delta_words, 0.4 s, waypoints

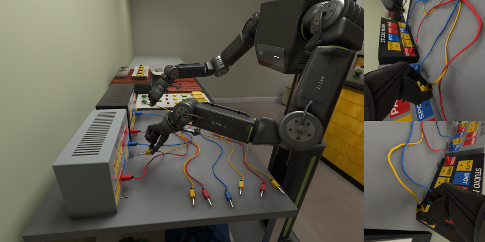R -153 391 1020, -49 78 40, -30 28 -91, 2, tips 13 29 104, 15 50 105, 5 38 53, -9 36 47, -18 35 43. L -96 390 569, -46 81 -36, 48 -12 -87, 3, tips 13 -28 104, 14 -49 106, 6 -38 53, -9 -36 47, -19 -35 42. Base. Camera 460, 1 44 90, 100 -2 0

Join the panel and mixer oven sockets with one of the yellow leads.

R left 19 down 13 near 3 tipaway 1 ccw 19 close 2t503516495i501484494m500500500r500501499l500500500 L left 23 down 13 away 29 tipaway 1 cw 17 close 3t503484494i502516494m500500500r500500500l500500500 B500500500
